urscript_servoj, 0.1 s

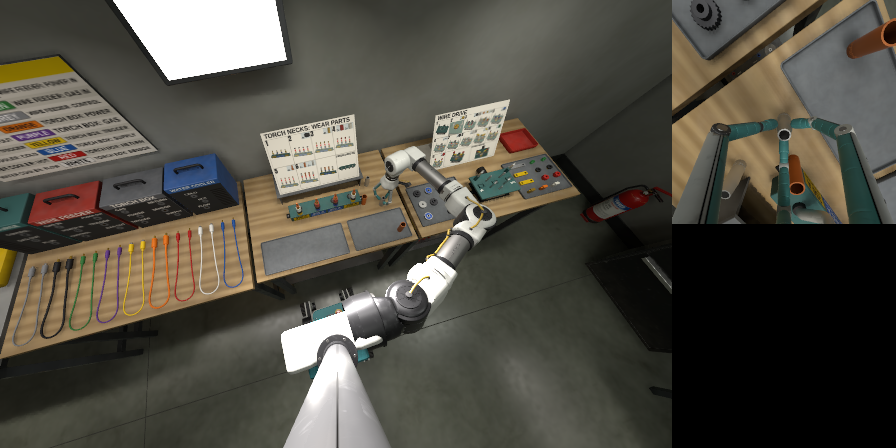R joints 69 67 -76 81 -98 83 79, 532 -432 57, 0 0 -100, -43 90 0, 23, tips 0 -18 200, 16 9 200, -16 9 200. Torso joints 393. Base. Camera 48 -29 1075, 38 -11 -92, -30 -95 0
servoj([1.2103, 1.1617, -1.3293, 1.4125, -1.7084, 1.4436, 1.3715])
rq_move(221)
set_thumb([0.000, -0.018, 0.200])
set_index([0.016, 0.009, 0.200])
set_middle([-0.016, 0.009, 0.200])
set_torso([0.393])
set_base([0.000, 0.000, 0.0000])

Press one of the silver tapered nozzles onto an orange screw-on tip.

servoj([1.2259, 1.1665, -1.3221, 1.4214, -1.7050, 1.4663, 1.3741])
rq_move(247)
set_thumb([0.000, -0.008, 0.196])
set_index([0.006, 0.003, 0.196])
set_middle([-0.006, 0.004, 0.196])
